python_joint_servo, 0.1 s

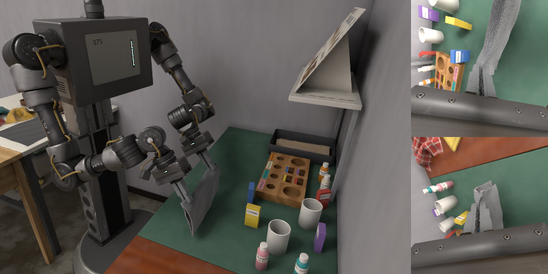R joints 17 4 -21 110 -20 -92 120, 561 -133 136, 56 4 -83, -81 -20 -56, 4. L joints 33 13 -63 110 5 -98 -20, 522 52 137, 61 4 -79, -77 -19 -60, 4. Torso joints 797. Base. Camera 969 -621 668, -51 73 -45, 82 58 1
right.servo_j([0.289, 0.069, -0.360, 1.923, -0.357, -1.597, 2.091])
right.gripper.move(0.004)
left.servo_j([0.570, 0.235, -1.108, 1.925, 0.091, -1.711, -0.344])
left.gripper.move(0.004)
torso.move(0.797)
base.move(0.000, 0.000, 0.000)

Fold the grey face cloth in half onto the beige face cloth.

right.servo_j([0.294, 0.080, -0.372, 1.946, -0.352, -1.593, 2.104])
right.gripper.move(0.000)
left.servo_j([0.603, 0.252, -1.144, 1.946, 0.083, -1.718, -0.299])
left.gripper.move(0.000)
